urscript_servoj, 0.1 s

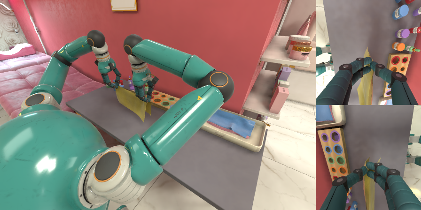R joints 145 55 -64 112 110 -103 -86, 427 -41 169, 20 0 -98, -98 1 -20, 0, tips 0 -10 146, 12 3 146, -12 3 147. L joints 136 79 -55 122 -67 107 78, 427 182 170, 19 0 -98, 98 -1 19, 0, tips 0 12 145, 12 0 146, -12 -1 145. Torso joints 251. Base. Camera 13 -424 503, 66 51 -55, 60 -80 -2
servoj([2.5321, 0.9517, -1.1241, 1.9619, 1.9149, -1.8031, -1.4989]) # right
rq_move(255) # right
set_thumb([0.000, -0.010, 0.146]) # right
set_index([0.012, 0.003, 0.146]) # right
set_middle([-0.012, 0.003, 0.147]) # right
servoj([2.3696, 1.3807, -0.9685, 2.1296, -1.1647, 1.8667, 1.3645]) # left
rq_move(255) # left
set_thumb([0.000, 0.012, 0.145]) # left
set_index([0.012, 0.000, 0.146]) # left
set_middle([-0.012, -0.001, 0.145]) # left
set_torso([0.251])
set_base([0.000, 0.000, 0.0000])

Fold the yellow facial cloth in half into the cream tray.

servoj([2.5065, 1.0345, -1.1123, 2.0043, 1.8906, -1.8081, -1.5495]) # right
set_thumb([0.000, 0.006, 0.139]) # right
set_index([0.012, -0.006, 0.142]) # right
set_middle([-0.012, -0.009, 0.141]) # right
servoj([2.4344, 1.3142, -1.0495, 2.1150, -1.2079, 1.8170, 1.4051]) # left
set_thumb([0.000, 0.000, 0.140]) # left
set_index([0.012, 0.009, 0.141]) # left
set_middle([-0.012, 0.006, 0.142]) # left
